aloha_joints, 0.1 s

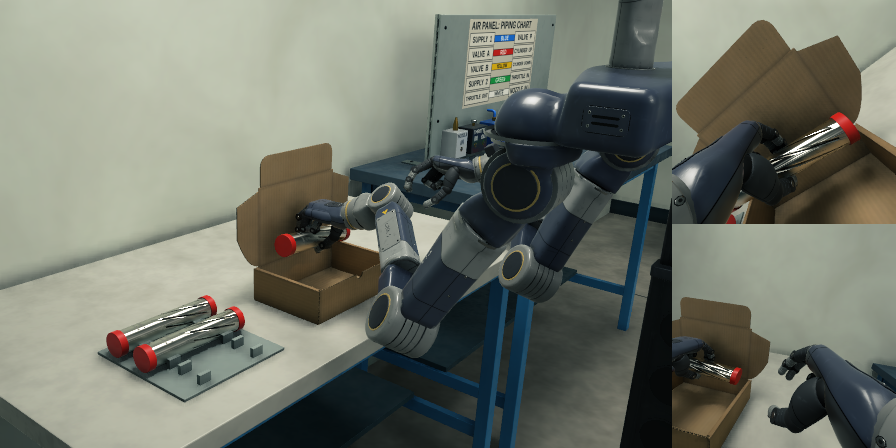R joints -29 28 71 114 38 -89 -25, 514 -233 187, 44 53 -73, 88 -11 46, 46, tips 15 16 124, 23 77 125, 6 77 125, -10 40 66, -22 39 59. L joints 6 35 -52 85 -24 -62 55, 623 9 111, 50 0 -87, -87 0 -50, 28, tips 15 -25 124, 23 -69 125, 6 -68 125, -10 -43 56, -22 -42 51. Torso joints 542. Base. Camera -277 1097 610, 58 -75 -31, -78 -62 4
[0.105, 0.617, -0.908, 1.491, -0.412, -1.090, 0.955, 0.29, 0.015, -0.025, 0.124, 0.023, -0.069, 0.125, 0.006, -0.068, 0.125, -0.010, -0.043, 0.056, -0.022, -0.042, 0.051, -0.508, 0.494, 1.237, 1.987, 0.657, -1.550, -0.444, 0.48, 0.015, 0.016, 0.124, 0.023, 0.077, 0.125, 0.006, 0.077, 0.125, -0.010, 0.040, 0.066, -0.022, 0.039, 0.059, 0.542, 0.000, 0.000, 0.000]

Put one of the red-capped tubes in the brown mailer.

[0.123, 0.602, -0.906, 1.497, -0.398, -1.056, 0.953, 0.14, 0.018, -0.056, 0.112, 0.021, -0.054, 0.120, 0.006, -0.054, 0.119, -0.011, -0.042, 0.056, -0.022, -0.042, 0.051, -0.509, 0.493, 1.237, 1.988, 0.657, -1.550, -0.443, 0.48, 0.015, 0.016, 0.124, 0.023, 0.078, 0.125, 0.006, 0.077, 0.125, -0.010, 0.040, 0.066, -0.021, 0.039, 0.059, 0.542, 0.000, 0.000, 0.000]
